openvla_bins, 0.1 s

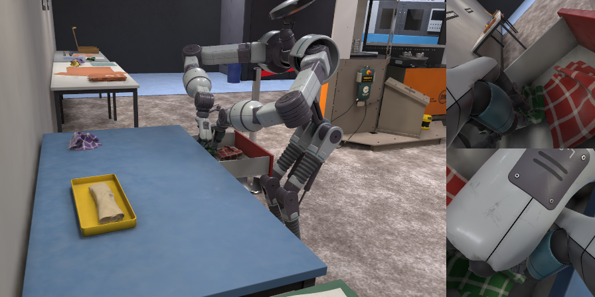R -127 -5 2003, -38 69 61, 30 72 -63, 0, tips 21 47 153, 28 64 155, 5 60 154. L -55 -13 2034, -28 87 40, 36 48 -80, 0, tips 19 -45 153, 32 -62 155, 5 -63 154. Base. Camera 1433, 4 -94 -33

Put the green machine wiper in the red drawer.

129 131 126 128 128 128 0 128 128 128 128 128 128 128 128 128 129 131 126 128 128 128 0 128 128 128 128 128 128 128 128 128 128 128 128
